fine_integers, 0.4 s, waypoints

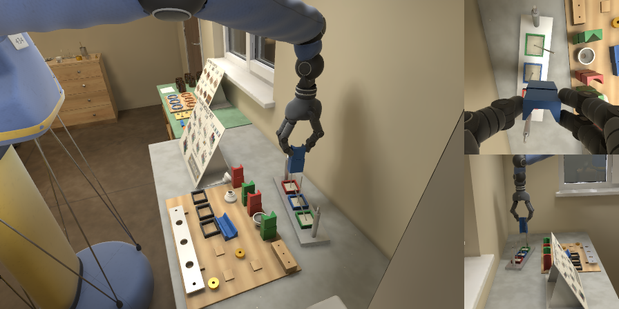R 901 -398 1018, -2 0 -100, -98 20 2, 39, tips 0 -31 176, 15 30 178, -15 30 178. Base. Camera 462 -1011 1471, 27 79 -54, 94 -34 -4
90143,-39787,101833,19804,-24231,-199,3876,0,-3127,17641,1517,3003,17808,-1517,2995,17797,0,0,0

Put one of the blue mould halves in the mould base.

92375,-41929,94508,19544,-24453,111,2410,0,-2026,17343,1517,2145,17603,-1517,2089,17539,0,-1,0
